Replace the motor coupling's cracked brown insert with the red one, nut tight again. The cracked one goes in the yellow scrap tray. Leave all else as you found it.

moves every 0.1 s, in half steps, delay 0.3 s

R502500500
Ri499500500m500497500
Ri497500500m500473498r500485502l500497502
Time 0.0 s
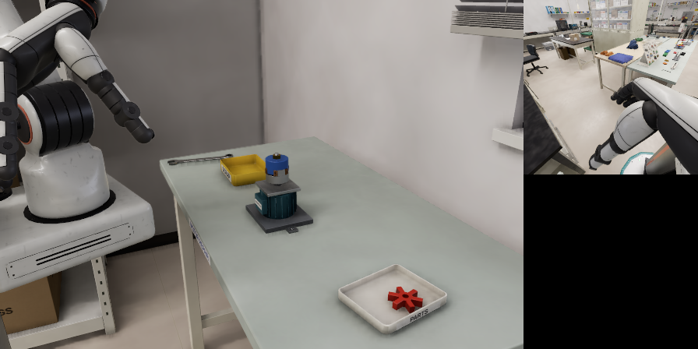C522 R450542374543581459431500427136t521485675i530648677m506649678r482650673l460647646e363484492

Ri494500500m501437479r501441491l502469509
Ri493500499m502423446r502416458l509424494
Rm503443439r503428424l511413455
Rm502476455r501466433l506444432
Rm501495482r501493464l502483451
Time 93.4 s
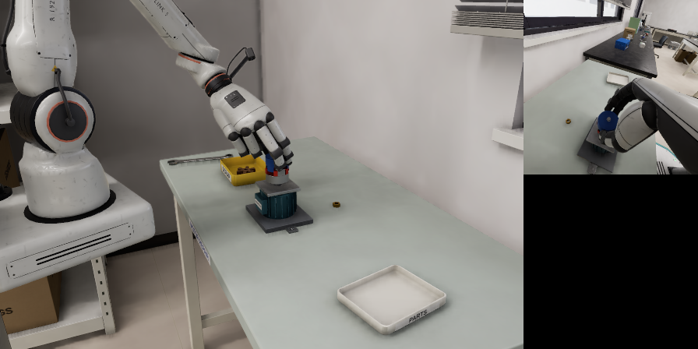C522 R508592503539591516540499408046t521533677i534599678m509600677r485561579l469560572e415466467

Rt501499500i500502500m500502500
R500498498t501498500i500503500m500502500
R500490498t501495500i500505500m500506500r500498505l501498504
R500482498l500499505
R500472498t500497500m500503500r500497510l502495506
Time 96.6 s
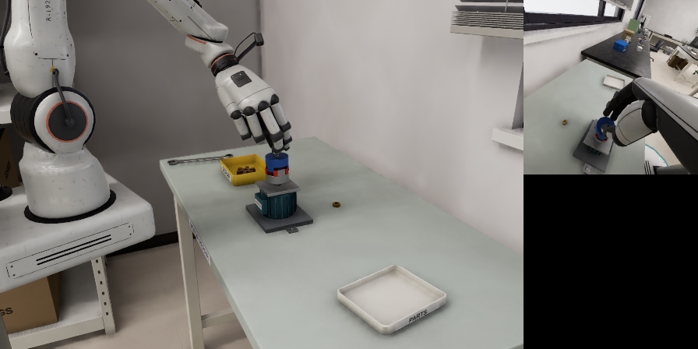C522 R509584503526596508540497408020t521546677i534587678m509588678r486557593l470556584e416466468

R507500503488500521500
R502500502493500514500
hold
hold
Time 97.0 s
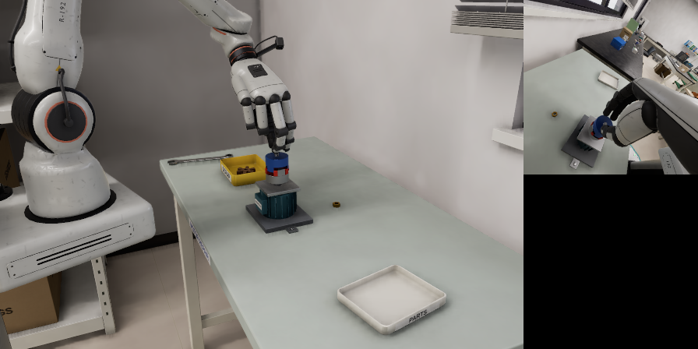C522 R509584504507600499540496408021t521545677i534588678m509588678r486557594l470555584e422468473

hold
R500506498
R500516498
R500522498
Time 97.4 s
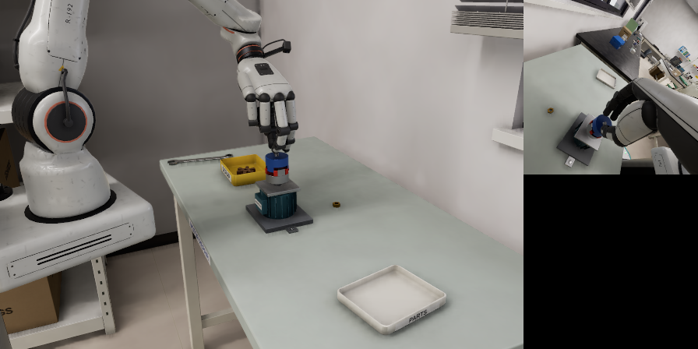C522 R509584504501600495540495409021t521545677i534588678m509588678r486557594l470555584e425469476

R500522498
R499522496
R499530496
R499532496t501501500
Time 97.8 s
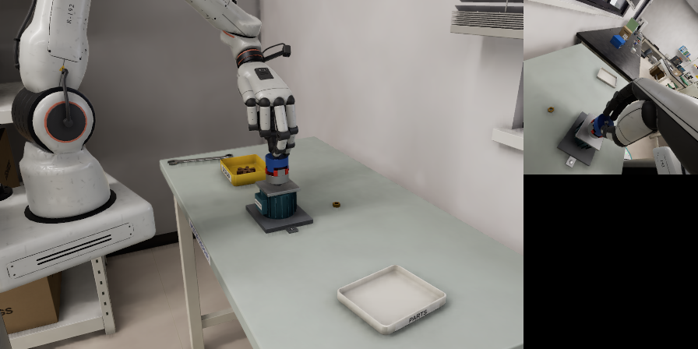C522 R510587504501600495540495409022t521545677i534588678m509588678r486557594l470555584e426470477

R498536498
hold
R497538496t502501500
hold
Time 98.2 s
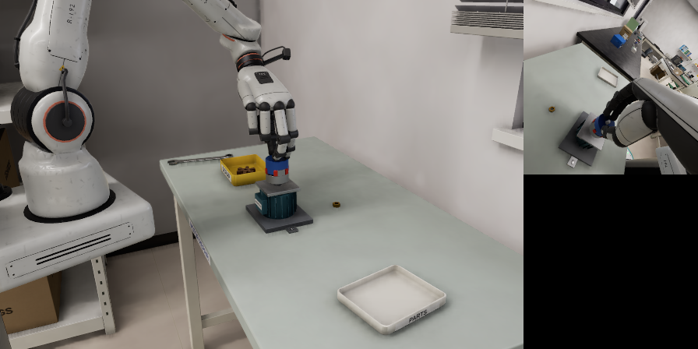C522 R510588504502600496540495409022t520545677i534587678m509588678r486557594l470555584e427470477

hold
R499518496t503494501i500507501m500507501
R499500496t503486501i500515501m500515501
R499490496500500502500t503478500i500522500m500523500
R500480498t502471499i500524499m500522499
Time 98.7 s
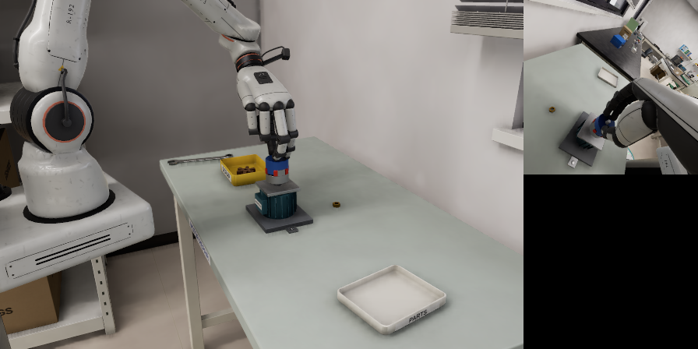C522 R510588504502600496540495409022t520545676i534588678m509589678r486557594l470555584e427470477

R500468500504500501500t499480499i500517499m500516499
R500462498t498485500i500514500m500513500
R500466498502500502500t498489501i500512501m500512501
R500476498502500502500
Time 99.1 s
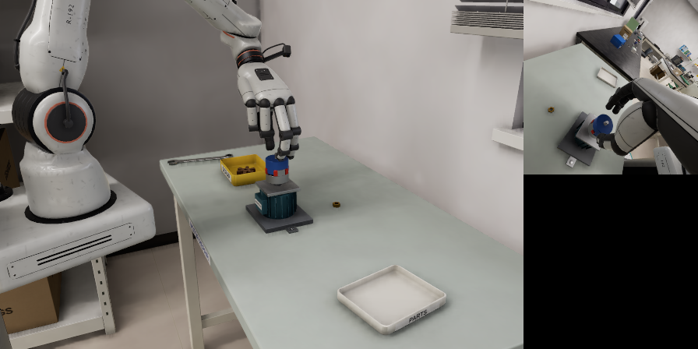C522 R510586504501600496540496409071t523520676i534612678m509613678r486557594l470555584e426469476

Rt500496500m500505500
R500496498
hold
hold
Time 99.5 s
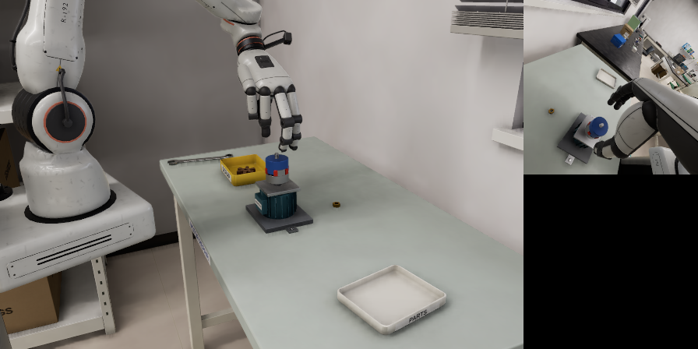C522 R509579504500600498540499409099t521506677i534627679m509626678r486557594l470555584e423468473

Rt500499500i500501500m500499500
Rt500495501i497507501m499481495
Rt500487501i493514500m498452474
Rt500482499i491517498m499442448
Rt500484498i491514497m501456442
Rm502482459
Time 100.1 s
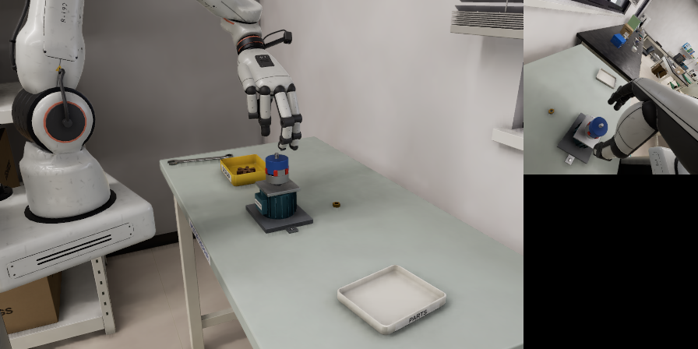C522 R509579504500600498540498408100t521503677i532632679m508616675r486557594l470555584e423468473

Ri497503499m501495482
Rm500499491
Rm500500494
R506498501t500511502i500495502
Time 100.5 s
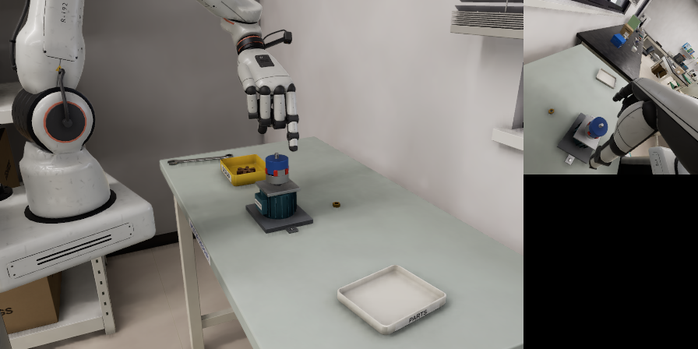C522 R509579504500600498540498408099t521485675i522649676m509562613r486557594l470555584e423468473

R517492505500498500500t500517502i500489502
R539492511500496500500t500516501
R562498516500492500500t500511500i500490500
R576516522500490500500t500510500i500489500
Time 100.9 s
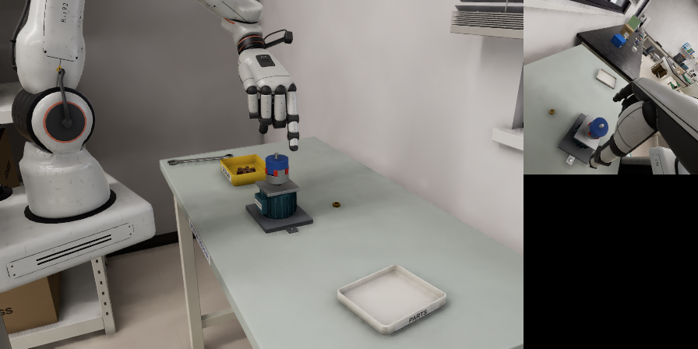C522 R511579504500600498540498409093t521490676i522646677m509562606r486557594l470555584e423468473

R578540523502490500500t500513500i500489500
R573564520502490498500t500512500i500488500
R560580517502490498500t500510500i500489500
R552588514502490498500t500508498i500489500
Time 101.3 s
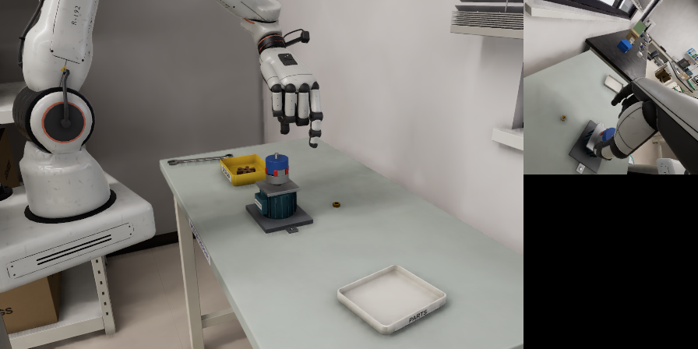C522 R527582509499600498547499412065t521509677i522628678m509562606r486557594l470555584e434473481

R549590513501490496500t500508492i500488494
R545590513501488496500t500509485i500488487
R539588511502488498500t500507486i501488480
R526584507502490498500t500502494i502490484
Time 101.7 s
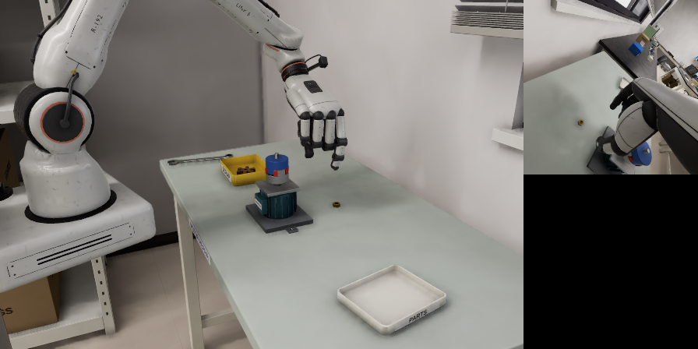C522 R538598513499600498552499415048t522520676i522616678m509562606r486557594l470555584e444479487

R511582502502492498500t502505491i502490491
R502568500t502510493i501490498
R498548498502498498500t502512493i501495500
R498528498502498498500t501509498i501496500
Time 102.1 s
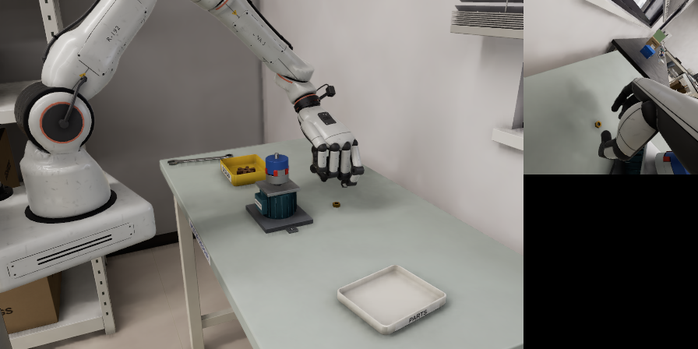C522 R546617515500600498559499419031t522528662i523600657m509562606r486557594l470555584e455489493

Rt499496502i500498499
R498500498t500503498i501490497m500500497r500500497l500500498
Rt501502499i500499500m500501500r499500500l501500500
Rt501507497i501496499m500500499r500500499l500500499
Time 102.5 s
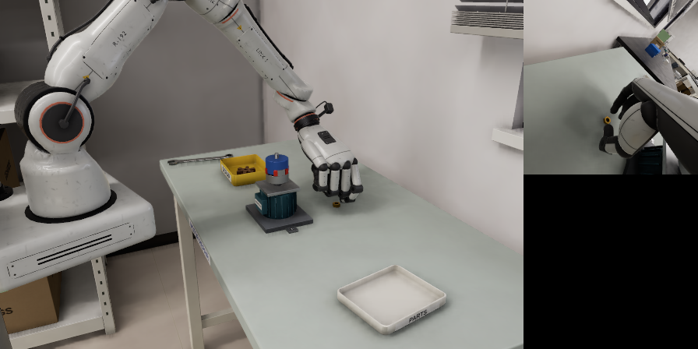C522 R546627515501600498560498420016t524540655i525593657m509562605r486557594l470555584e459494496

Rt501500500i499503501m500500502r500500502l500500501
Rt500500501i499503501l500500501
Ri499503501r500500501
hold
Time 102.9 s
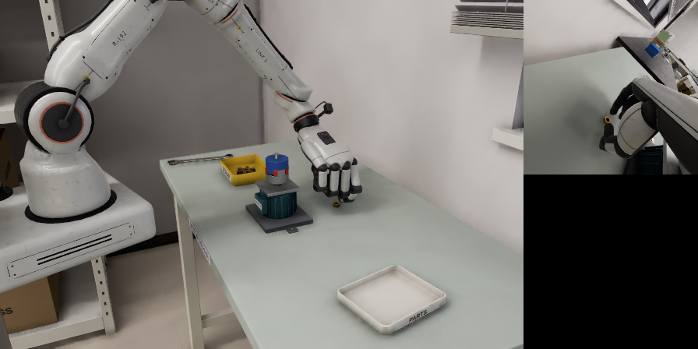C522 R546627515501600499560498420012t525542653i525588656m509562604r486557593l470555584e459494496

hold
R503506495500496500500
R505512493500492500500
R503516493500492500500
R501516496
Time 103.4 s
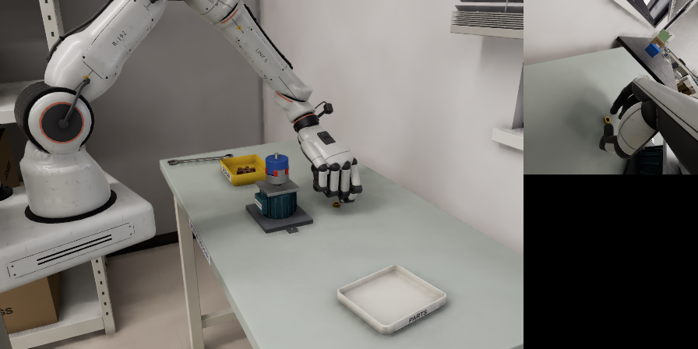C522 R546627515501600499560498420014t525541655i524591657m509562605r486557594l469555585e459494496

R500516498
R500514498
R498508500
hold
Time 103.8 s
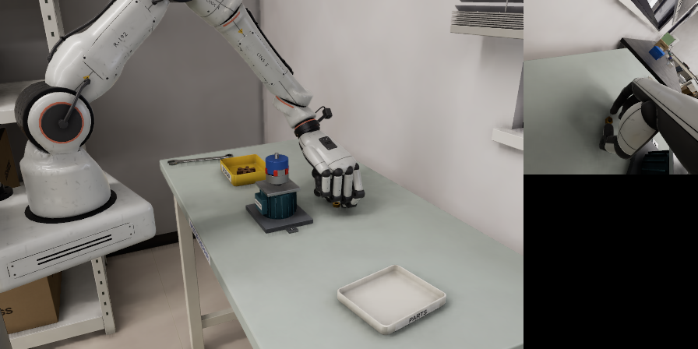C522 R547630514501600498564498423014t525541655i524591657m509562605r486557594l469555585e460495496

R498508498500498500500i500501501
hold
hold
R498506498t500503501i500499502
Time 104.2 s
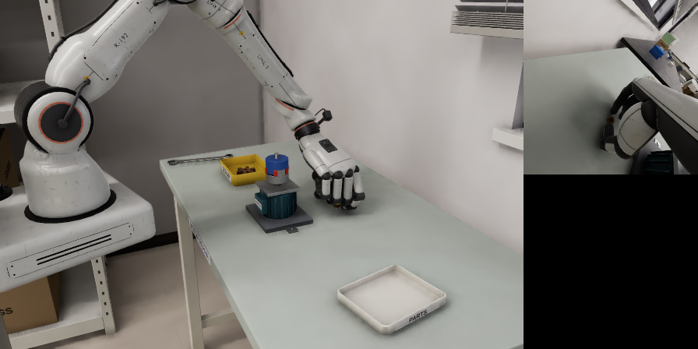C522 R547631514501600499564498423013t524542654i525591656m509562605r486557594l469555585e461496496

R498504498t500505501i500496501
hold
Rt500503500i500495500
Rt500502500i500496501
Ri500496501
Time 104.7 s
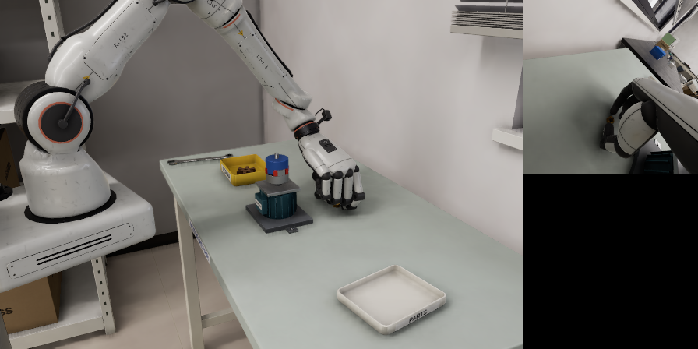C522 R547631514501600499564498423011t524544655i525590656m509562605r486557594l469555585e461495496

Rt500502500i500496501
Rt500503500i500496501
Rt500499500i500499501
Rt500502499i500498499m500500499r500500499l501500499
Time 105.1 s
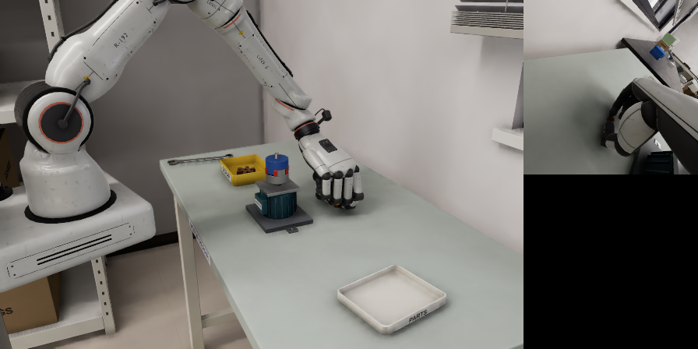C522 R547631514501600499564498423004t524547654i525585656m509561605r486557594l469555585e461495496

Rt501506497i501494497m500500496r500500496l501501496
Rt501510496i501492496m500500495
Rm500500495r500500496l501501496
Rt501510497i501492497m500500495r500500496l501501496
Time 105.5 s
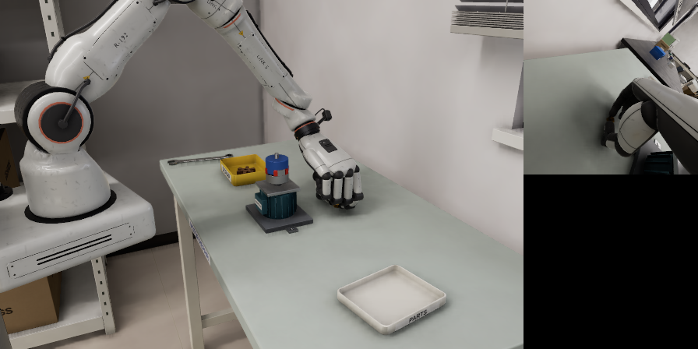C522 R547631514501600499564498423003t524548654i526583656m509561605r486557594l470555585e461495496

R498502498m500500496r500500496
R498494498m500500496r500501496l500501497
R498484498m500500496r500501496l500501497
R500470500500498500500i502490496m500500496r500501496l500501497
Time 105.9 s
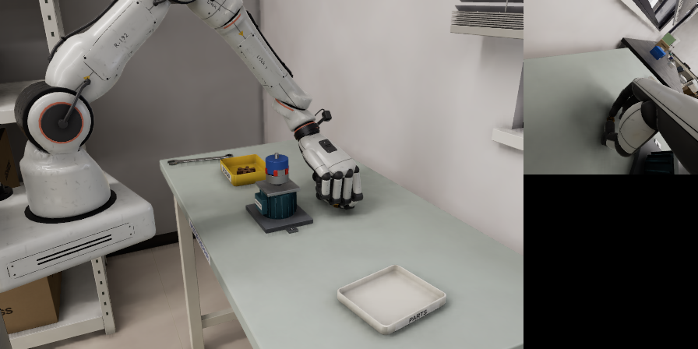C522 R547631514501600499564498423002t524549654i526582655m509562599r486557589l470557580e461495496

R500458500500494500500t501510496m500500496r500501496l500501497
R496440499500488500500
R491424496500482502500m500501497r499502498l500501498
R478412492500478502500
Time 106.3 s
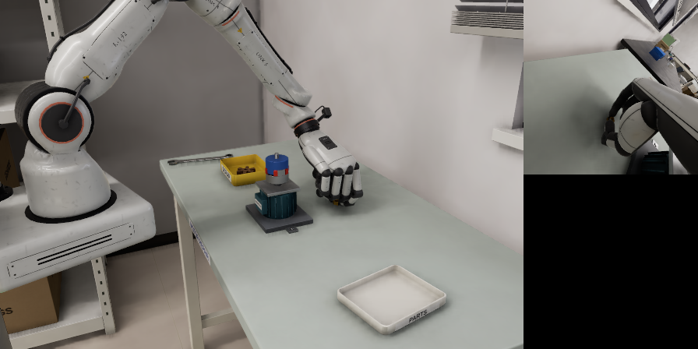C522 R547628514501600499565498424001t524550654i526582656m509562594r486558584l470558575e459494495

R463412487500478500500
R452414485500478500500m500502499r500502498
R448414484500478502500
R446418482500478502500
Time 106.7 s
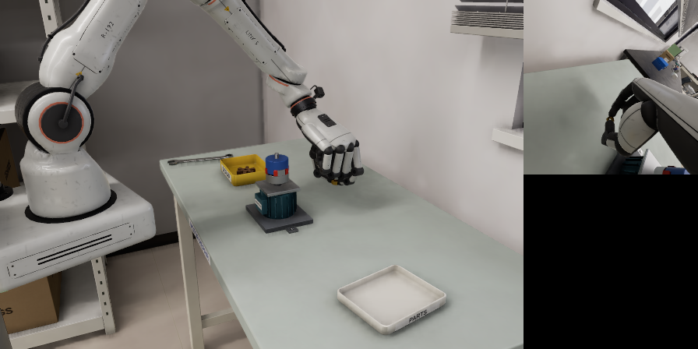C522 R543611513501600499575498434001t524550655i526582657m509563590r486560581l469559573e446480486

R442422483500478502500
R431436479500478502500
R422450475500476502500
R422474475500478502500
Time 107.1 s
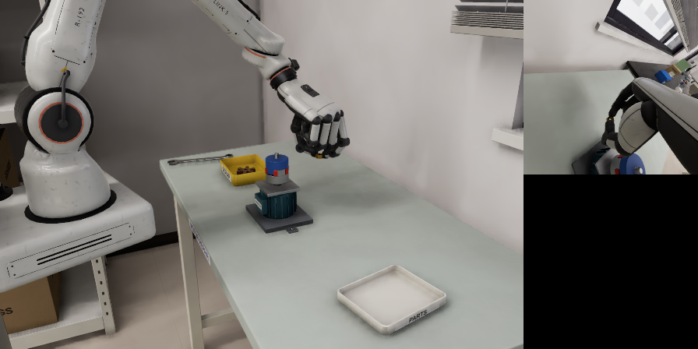C522 R534594510502600499584498446002t524550655i526582657m509564589r486561579l469559572e433471476

R431492479500482502500
R448508484500488502500
R465514489500494502500
R483522495
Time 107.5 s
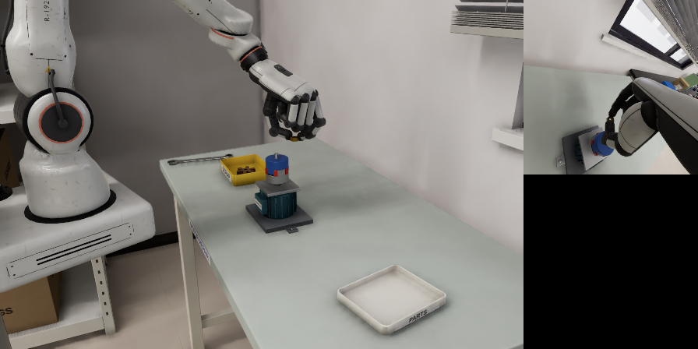C522 R518584505502600499592498462002t524550655i526582657m509564589r486561579l469559572e413465463

R496522499500498502500
R500516500
hold
R500500498
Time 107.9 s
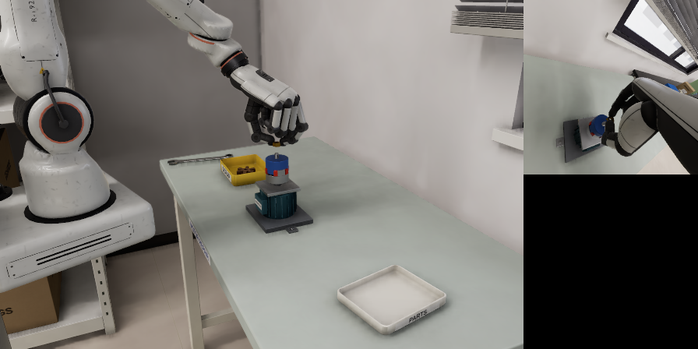C522 R509587503502600500595498467002t524550655i526582657m509564589r486561579l469559572e407465459

hold
hold
hold
R500504500
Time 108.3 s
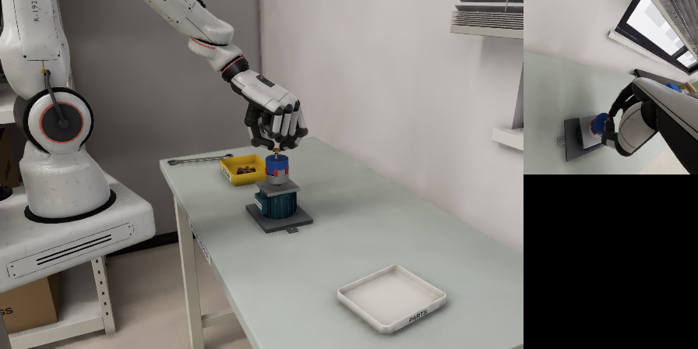C522 R509589503501600500595499468002t524550655i526582657m509564589r486561579l469559572e408465459

R500510500
R500512500
R500514498
R500512498
R500510498t503510495
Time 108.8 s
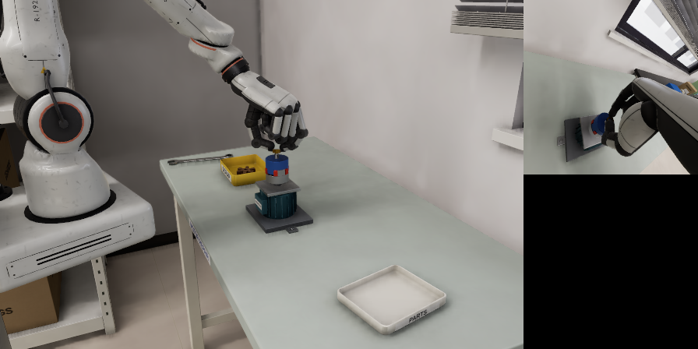C522 R510590503501600500595499468002t524550655i526582657m509564589r486561579l469559572e409465460

R500510498
hold
hold
R498508498498518500500
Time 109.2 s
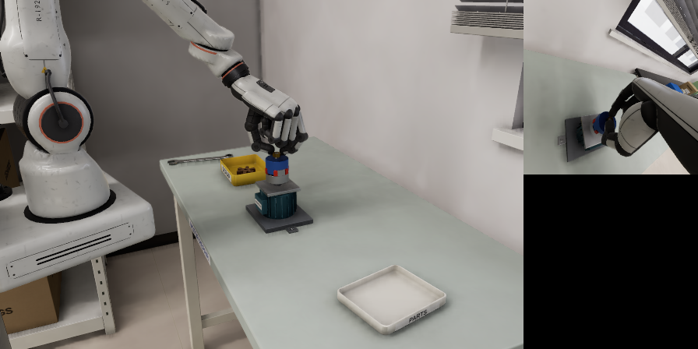C522 R510592503502600500595498468002t524550654i526582656m509564589r486561579l469559572e410465461

R498508498498534500500
R498508500498538500500
R498508500500538500500
R498508498500540500500
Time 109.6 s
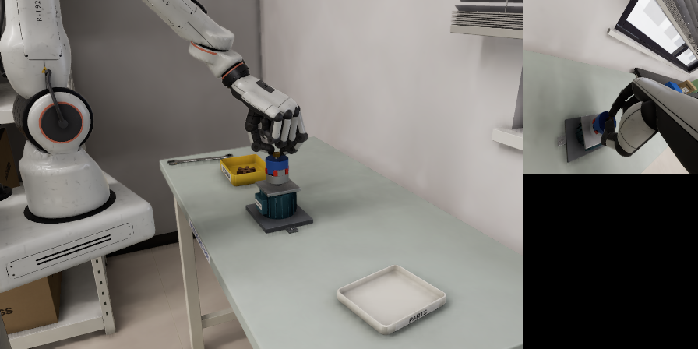C522 R509592503502600500593498464003t525549654i526582656m509564589r486561579l469559572e411465462

R498508498498536502500
R498508500498522502500
hold
hold
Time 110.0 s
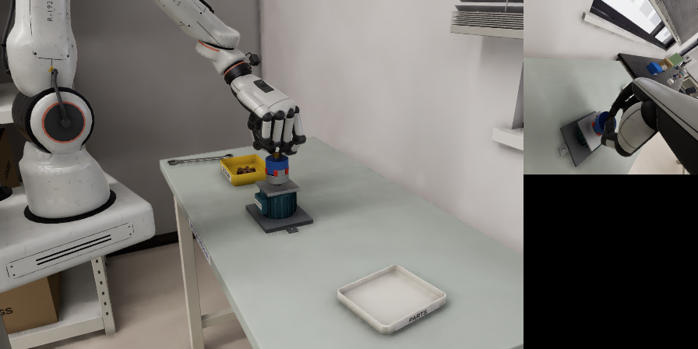C522 R509592503502600500579498438003t525549654i526582656m509564589r486561579l469559572e416466467

R498502498t501508497i501492496
R498498498t500503499i500497499
Rt500499500i500501500
R498498498t500498500
